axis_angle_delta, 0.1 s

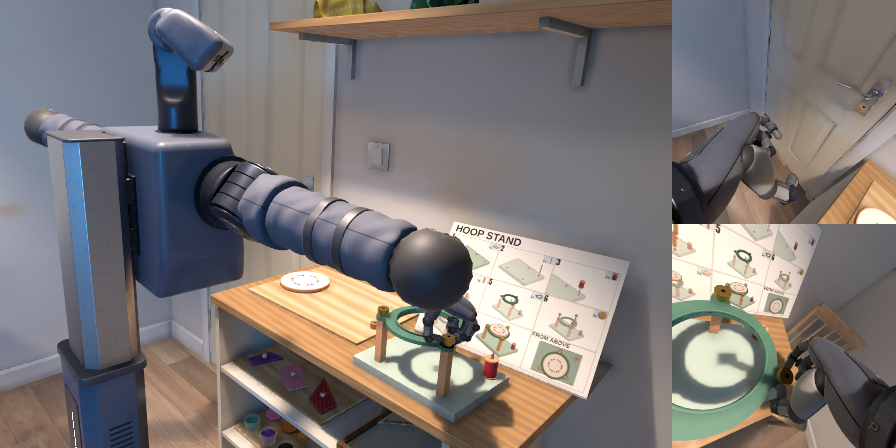R 401 -385 130, -1 0 -100, 81 -58 0, 15, tips 17 27 107, 18 67 108, 7 45 63, -10 42 56, -22 42 51. L 379 491 212, 68 -18 -71, -26 -97 0, 39, tips 15 -10 115, 15 -84 116, 6 -43 74, -10 -40 66, -21 -39 60. Base. Camera -348 -893 600, 64 72 -26, 76 -65 4

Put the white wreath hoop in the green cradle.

right position: 0.0 0.0 0.1; rotation: 0.01 -0.02 1.00 24.0; gripper: 2.0; thumb: 0.0 -0.4 0.0; index: -0.1 0.4 0.0; middle: 0.0 -0.1 0.5; ring: 0.0 0.0 0.3; little: 0.0 -0.2 0.3
left position: 0.0 0.0 0.0; thumb: 0.0 0.0 0.0; middle: 0.0 0.0 0.0; ring: 0.0 -0.1 -0.1; little: 0.0 0.0 0.0
base: 0.0 0.0 0.0
